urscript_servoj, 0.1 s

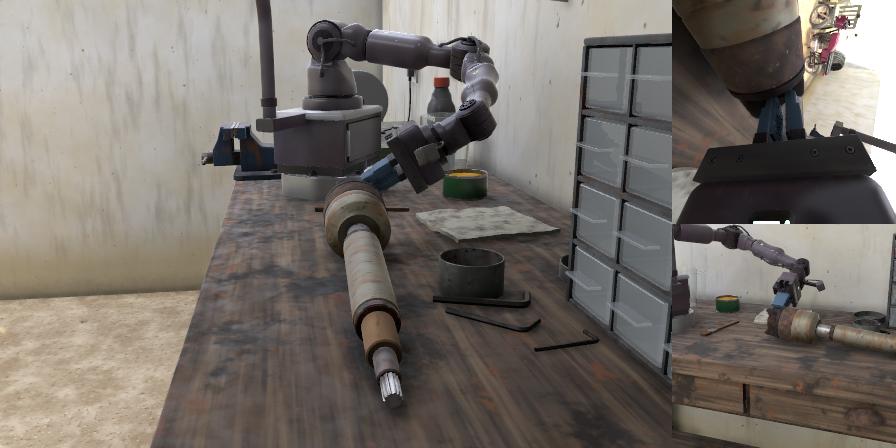R joints -3 97 -75 80 32 73 3, 236 -350 975, -80 -33 -50, -43 -27 86, 8. Camera 626 -1290 1169, -42 87 -25, 90 43 -2
servoj([-0.0477, 1.6969, -1.3130, 1.3916, 0.5578, 1.2662, 0.0587])
rq_move(233)

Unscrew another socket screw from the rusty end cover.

servoj([-0.0442, 1.6896, -1.3092, 1.3925, 0.5590, 1.2655, 0.0496])
rq_move(206)
